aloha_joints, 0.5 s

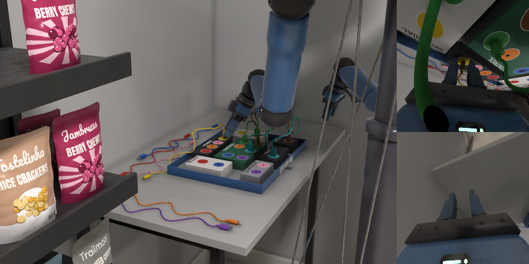R joints 6 6 103 0 -86 -34, 550 -263 880, 39 -4 -92, -43 87 -22, 32. L joints -19 16 85 -29 -99 84, 548 172 864, 17 46 -87, -94 34 0, 25. Torso joints 712. Base. Camera -1048 900 1468, 88 -34 -33, -36 -93 -1
[-0.325, 0.279, 1.477, -0.513, -1.720, 1.467, 0.26, 0.101, 0.096, 1.802, 0.000, -1.493, -0.598, 0.34, 0.712, 0.000, 0.000, 0.000]

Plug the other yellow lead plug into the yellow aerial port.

[-0.290, 0.265, 1.717, -0.349, -1.897, 1.348, 0.26, 0.100, 0.095, 1.804, 0.000, -1.494, -0.597, 0.34, 0.712, 0.000, 0.000, 0.000]
